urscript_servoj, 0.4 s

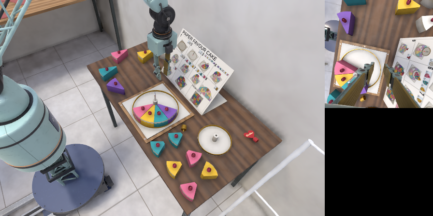R joints 8 42 112 -3 26 -100, 733 -104 162, -1 -2 -100, 100 8 -1, 38. Torso joints 201. Base. Camera 265 -797 971, 33 49 -80, 83 -56 0
servoj([0.1372, 0.7291, 1.9628, -0.0462, 0.4541, -1.7420])
rq_move(200)
set_torso([0.201])
set_base([0.000, 0.000, 0.0000])

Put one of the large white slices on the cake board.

servoj([-0.0058, 0.7679, 1.8565, -0.0143, 0.5154, -1.4324])
set_base([0.000, 0.000, 0.0001])
